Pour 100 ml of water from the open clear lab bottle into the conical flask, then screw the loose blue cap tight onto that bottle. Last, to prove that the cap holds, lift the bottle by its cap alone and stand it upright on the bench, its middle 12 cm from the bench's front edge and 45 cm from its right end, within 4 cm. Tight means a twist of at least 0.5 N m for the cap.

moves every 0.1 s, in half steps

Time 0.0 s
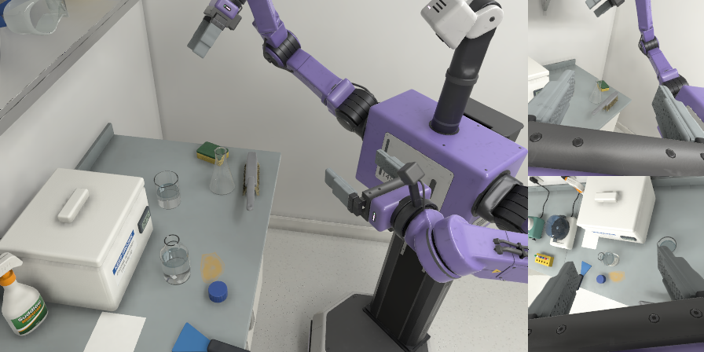C542 R464617490445573460474531591094e518644557 L543623397455507589589495545094e650634352

hold
R503510490501502502500
R505528475503504503500
R507548457507506506500
R510566441507508508500
R513580425509510512500
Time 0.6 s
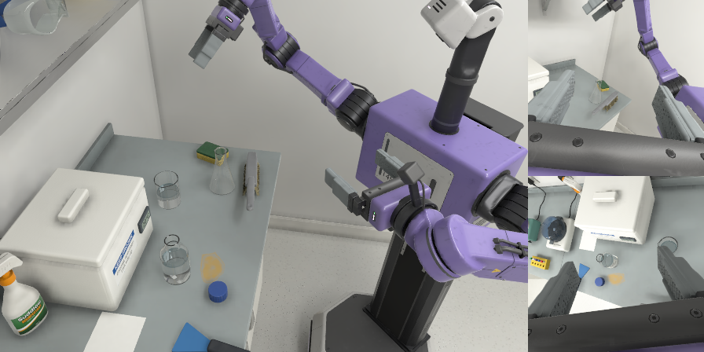C542 R465623485442573463476528593094e517646557 L543623397455507589589495545094e650634352

R516594411511512513500
R518604404512514515500
R520612399512514515500
R519614397512514515500
R520614394512514515500
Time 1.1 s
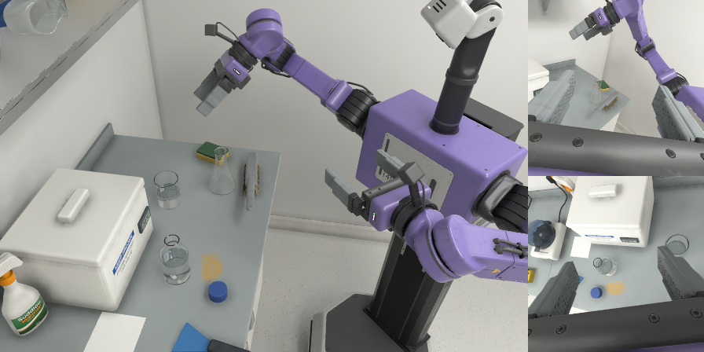C542 R468640469434570473482520596094e514647553 L543623397455507589589495545094e650634352

R519612395512514515500
R521612396513514517500
R521612396513514517500
R521612396513514517500
R520614399512514515500e467486376
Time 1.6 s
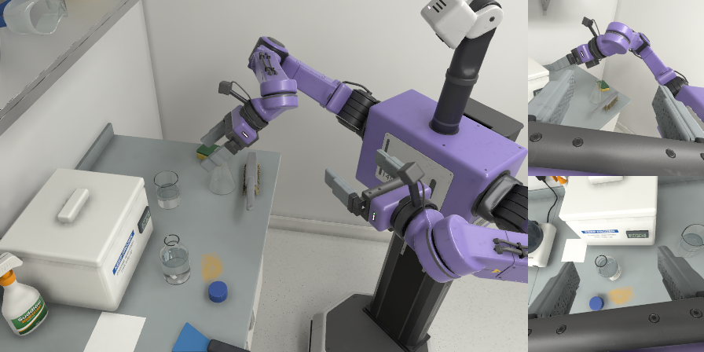C542 R471663448424564487491509599094e507642537 L543623397455507589589495545094e650634352

R515614403512514515500e471496370
R508618412511512513500
R497620424510510511500
R486626439508508510500
R473628455
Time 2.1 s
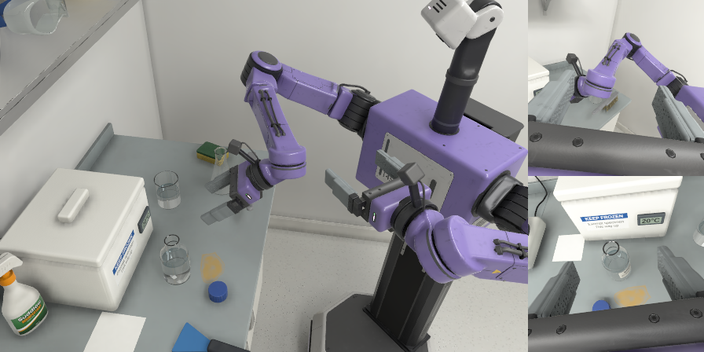C542 R472685431418558498499501600094e503643514 L543623397455507589589495545094e650634352

R463626469504502505500
R456620484
R453608494
R455594500500500500500
R467570502
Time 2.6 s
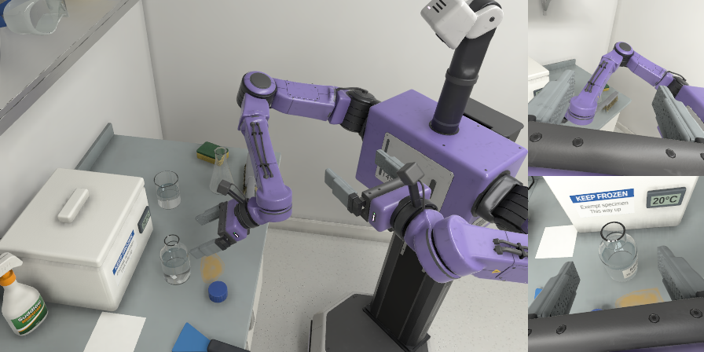C542 R466706427417556500500500600094e500654507 L543623397455507589589495545094e650634352

hold
R492520501
R498506501
hold
hold
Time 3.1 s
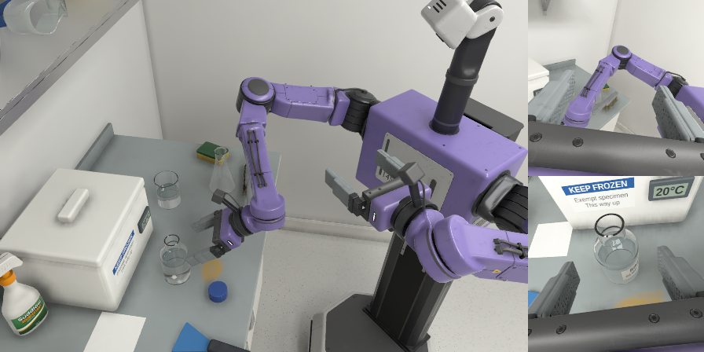C542 R462713427417556500500500600094e499657507 L543623397455507589589495545094e650634352

R498502501
R485522499
R472546500
R457572499
R446586499
R444586499
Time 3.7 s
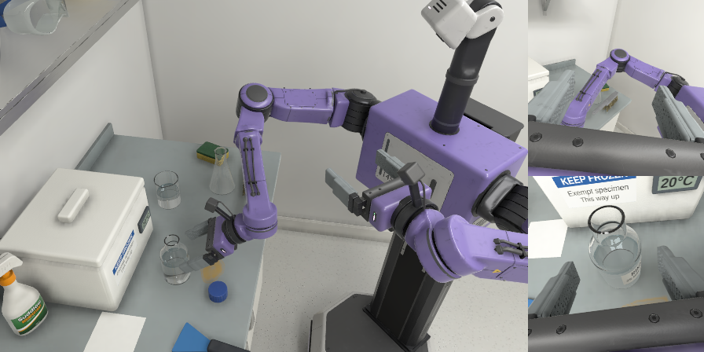C542 R457721427417556500500500600094e499662506 L543623397455507589589495545094e650634352

R447578501
R456560501
R467542502
R479522501
hold
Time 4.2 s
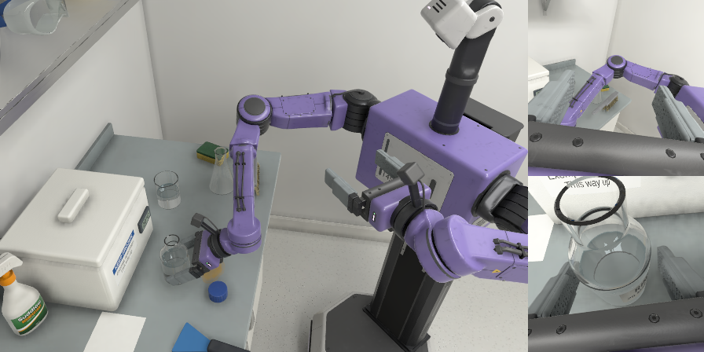C542 R449733427417556501500500600094e498669504 L543623397455507589589495545094e650634352

hold
R498500501500500500460
R500500500500500500460
R500500500500500500460
R500500500500500500490
